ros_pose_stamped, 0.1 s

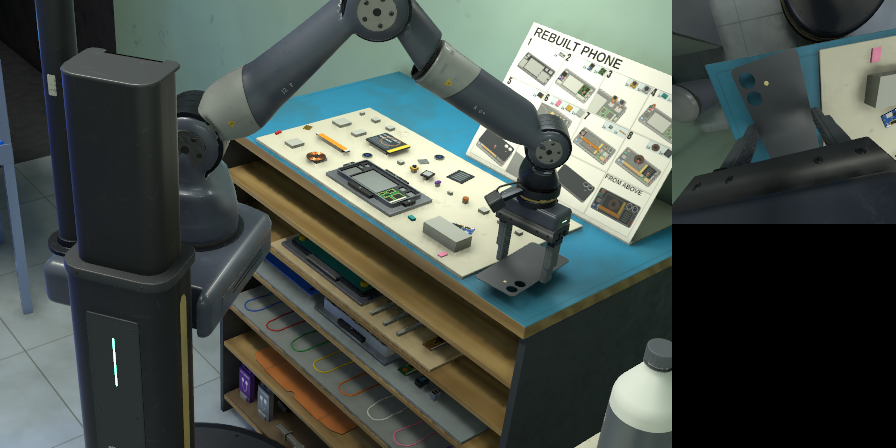R 172 -541 36, 0 0 -100, 47 88 0, 77. Base. Camera -1205 -588 879, 83 23 -51, 29 -95 6
pose: {position: {x: 0.1716, y: -0.5409, z: 0.0361}, orientation: {x: -0.241, y: -0.970, z: 0.000, w: 0.000}}
gripper: {position: 0.0771}
base: {forward: 0.0000, left: 0.0000, turn_left: 0.000}

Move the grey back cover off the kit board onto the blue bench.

pose: {position: {x: 0.1662, y: -0.5508, z: 0.0206}, orientation: {x: -0.291, y: -0.957, z: 0.004, w: 0.002}}
gripper: {position: 0.0724}
